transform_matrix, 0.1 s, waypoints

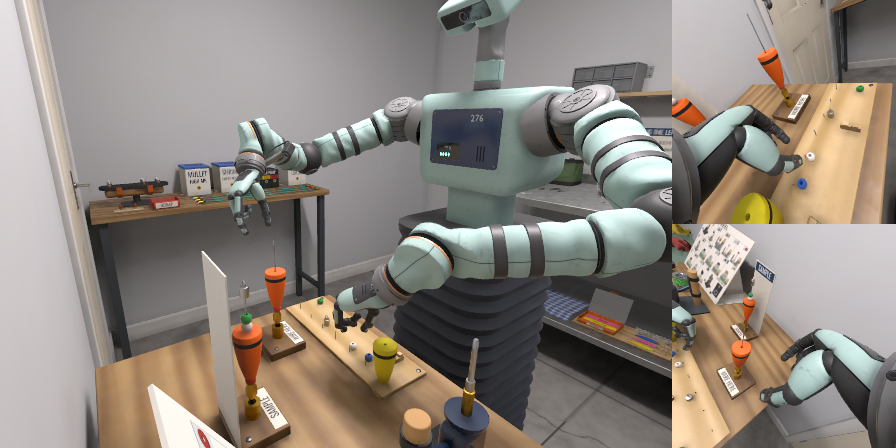R 560 -104 209, -17 34 -93, 92 40 -2, 32, tips 13 9 105, 13 70 106, 5 37 62. L 481 112 67, -20 -28 -94, -82 58 0, 12, tips 13 -22 104, 12 -56 105, 5 -36 62. Base. Camera 812 530 407, -55 -79 -28, -82 57 1
right matrix: -0.367 0.915 -0.166 0.560 0.849 0.403 0.342 -0.104 0.380 -0.016 -0.925 0.209; gripper: 0.032; thumb: 0.013 0.009 0.105; index: 0.013 0.070 0.106; middle: 0.005 0.037 0.062
left matrix: -0.540 -0.817 -0.203 0.481 -0.767 0.577 -0.282 0.112 0.347 0.004 -0.938 0.067; gripper: 0.012; thumb: 0.013 -0.022 0.104; index: 0.012 -0.056 0.105; middle: 0.005 -0.036 0.062
base: 0.000 0.000 0.000

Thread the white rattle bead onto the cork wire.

right matrix: -0.445 0.870 -0.212 0.548 0.798 0.492 0.348 -0.142 0.407 -0.014 -0.913 0.231; gripper: 0.033; thumb: 0.013 0.008 0.105; index: 0.013 0.069 0.106
left matrix: -0.539 -0.818 -0.202 0.481 -0.768 0.576 -0.282 0.111 0.347 0.003 -0.938 0.057; thumb: 0.013 -0.020 0.105; index: 0.013 -0.057 0.106
